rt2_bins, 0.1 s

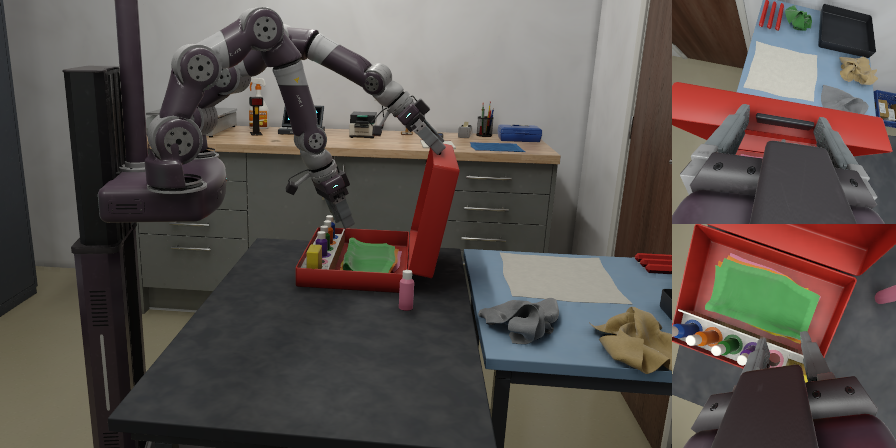R 448 -74 153, 38 12 -92, 29 -96 0, 46. L 688 -38 334, 70 -16 -70, -23 -97 0, 94. Base. Camera 265 -1612 586, 10 96 -28, 99 -10 1

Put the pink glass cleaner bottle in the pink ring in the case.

0 133 113 128 128 129 118 130 128 128 128 128 128 128 0 128 128 128
